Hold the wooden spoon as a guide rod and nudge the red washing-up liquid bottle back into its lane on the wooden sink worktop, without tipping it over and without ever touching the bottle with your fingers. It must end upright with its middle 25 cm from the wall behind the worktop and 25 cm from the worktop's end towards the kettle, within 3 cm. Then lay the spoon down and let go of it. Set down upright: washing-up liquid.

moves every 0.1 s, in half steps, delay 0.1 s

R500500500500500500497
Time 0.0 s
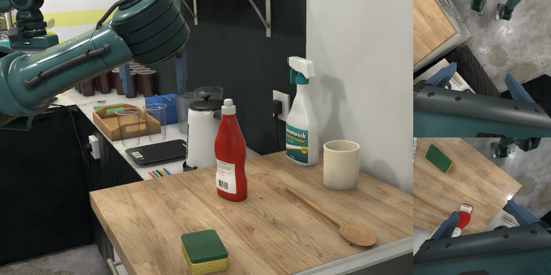C518 R470558499499600500406499534110e481518426 L394565552500600501406499534110e320517558

R512498501500508500500
R528494501501518502495
R549490504503534501500
R569486507504548503494
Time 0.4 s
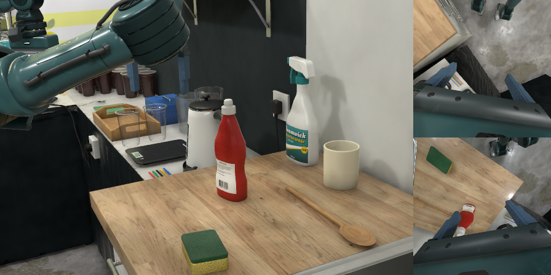C518 R475557499499600501411498545102e481519426 L394565552500600501406499534110e320517558

R582484507504556503500
R587484507504558500495
R585486507504560500500
R583490508504560500495
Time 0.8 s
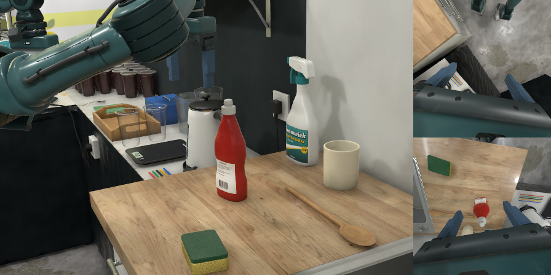C518 R493554501498600505437495578091e481516427 L394565552500600501406499534110e320517558

R582496507504560500500
R580502506505560497495
R577510505505560497500
R575518506505558497495
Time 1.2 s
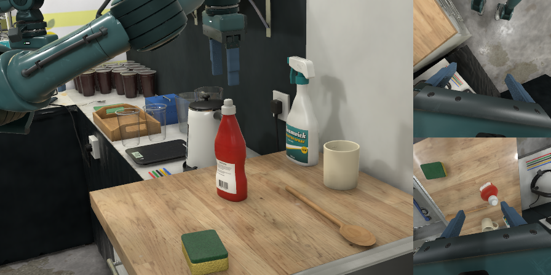C518 R510554502501600508477492597081e481514430 L394565552500600501406499534110e320517558

R574526504505558497500
R573534502504560495494
R570544500504560495500
R567554499504560495493
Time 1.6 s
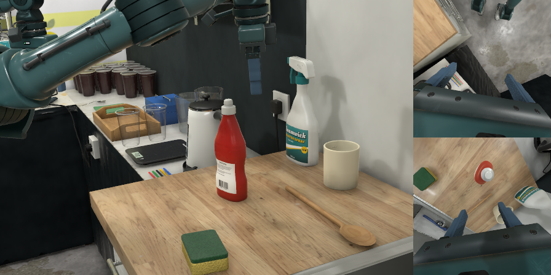C518 R523559503506599510514490598070e481513434 L394565552500600501406499534110e320517558

R564568498505560493500
R562578497505558493493
R554588495503558494500
R545596492503556494493
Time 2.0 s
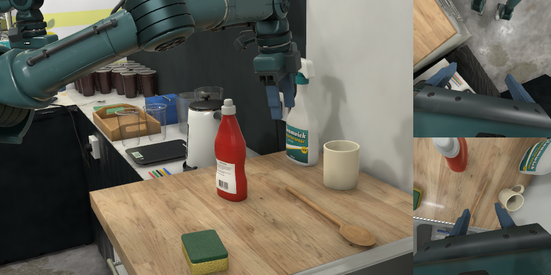C518 R538577503514599508558485580056e484517439 L394565552500600501406499534110e320517558

R534602491503552492500
R524606490503550492495
R514604493501544493500
R508602494502538495500
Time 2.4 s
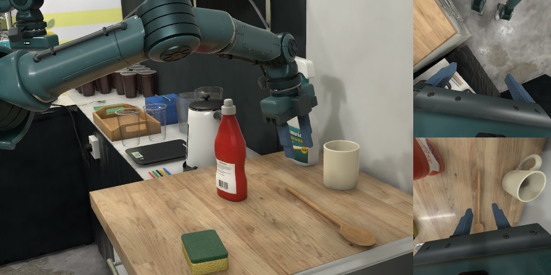C518 R543596501520598503580482557044e486520443 L394565552500600501406499534110e320517558

R504586495503530496500
R504568495501520497500
R504548498499512498500
R502534499
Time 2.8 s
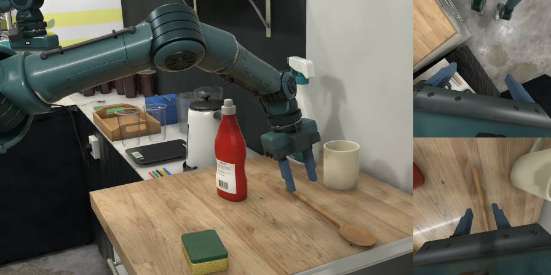C518 R544614499523597498590480539044e487526451 L394565552500600501406499534110e320517558

R503520501
R502508499
hold
hold
hold
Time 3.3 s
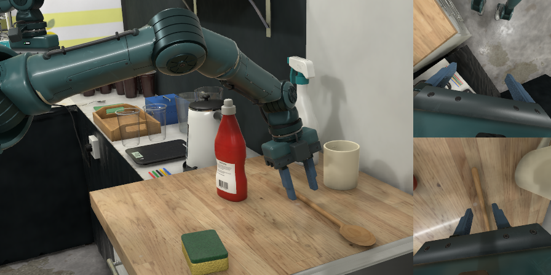C518 R544616499523597498590480539044e487527452 L394565553500600501406499534110e320517558

R503500501
R505500502500500500477
R506502503
R506506503
R505510502
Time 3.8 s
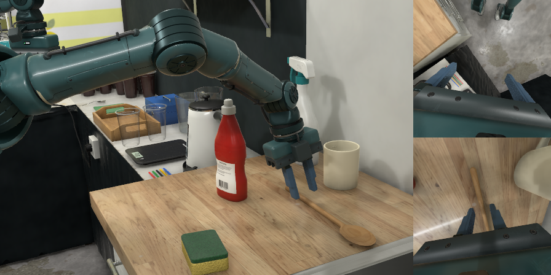C518 R545617500523597498590480539025e488528453 L394565553500600501406499534110e320517558

R503512501
R501512502
R500512500
R500510500
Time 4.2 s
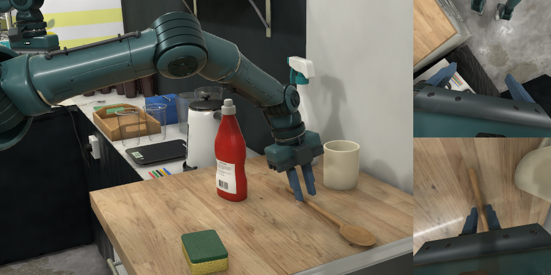C518 R546619500523597498590480539021e488529454 L394565552500600501406499534110e320517558

R500512500
R500512500
R500512500
R500500500
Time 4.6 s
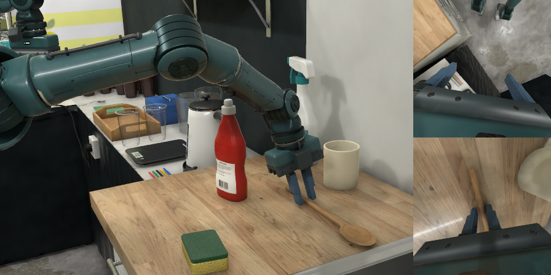C518 R546621500523597498590479539021e488530455 L394565552500600501406499534110e320517558

hold
hold
hold
hold
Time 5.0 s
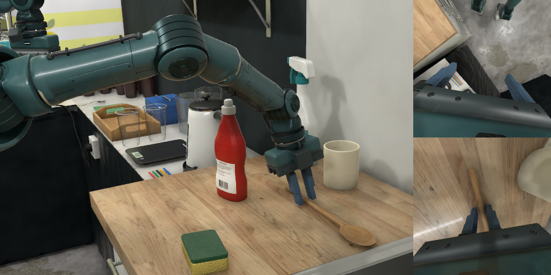C518 R546621500523597498590480539021e488530455 L394565553499600501406499534110e320517558

hold
R500502500
R500502500500500500479
hold
hold
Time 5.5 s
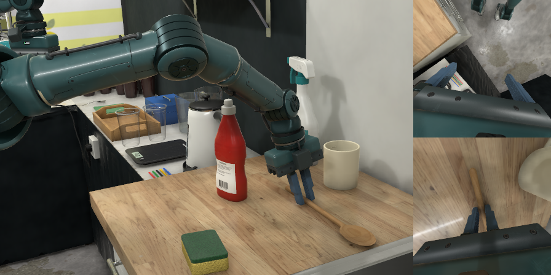C518 R546621500523597498590480539012e488530455 L394565552500600501406499534110e320517558

hold
hold
hold
R499482498
R498458496502502499500
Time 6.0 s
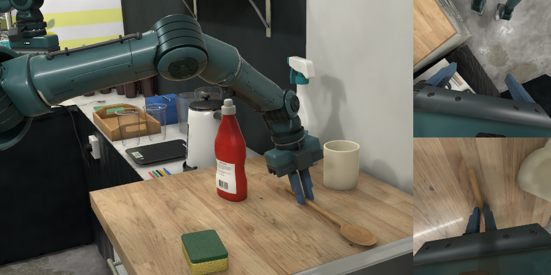C518 R546620500523597498590480539011e488529454 L394565553499600501406499534110e320517558

R495428494502504499500
R488410490501506497500
R484398490501506497500
R478394493501508497500
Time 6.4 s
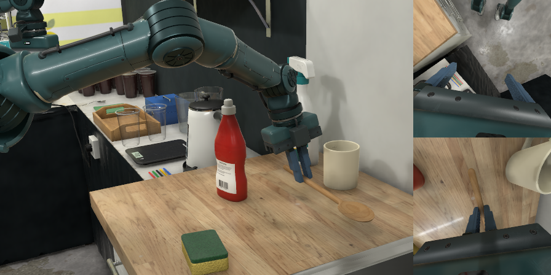C518 R544603498524597499591477536011e486521446 L394565553499600501406499534110e320517558

R473394496501510497500
R469394501499510498500
R462398504499510498500
R454400511501510497500
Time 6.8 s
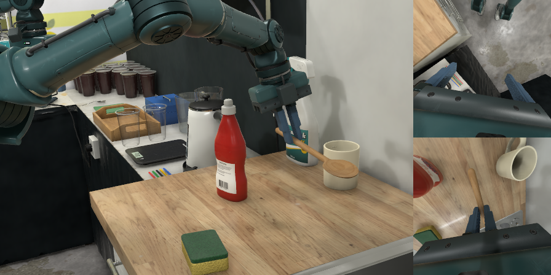C518 R539583498526597498592476530011e483513441 L394565552499600501406499534110e320517558

R445406515501510497500
R438412519501512497500
R430422525500512496500
R422434532502514495500
